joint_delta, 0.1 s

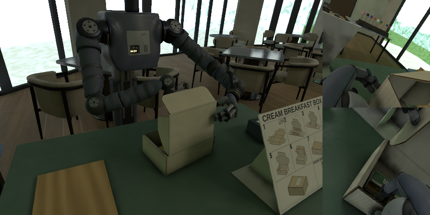R joints 36 11 -65 106 9 -96 64, 446 34 825, -10 0 -99, 99 5 -10, 0, tips 14 39 124, 19 51 123, 6 51 124, -10 44 55, -22 42 51. L joints 38 41 -45 86 116 -37 4, 579 84 959, -19 -90 -39, -96 24 -10, 50, tips 14 -13 124, 23 -78 125, 7 -78 125, -10 -40 66, -22 -39 60. Torso joints 709. Base. Camera 1042 -454 1311, -75 49 -44, 53 85 3

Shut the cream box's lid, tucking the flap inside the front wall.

R495503493498487506507500t505537479i501486493m499486492r500500500l500500500 L442502537537513523399501t502500501i500500500m500500500r500500500l500501500 B500500500
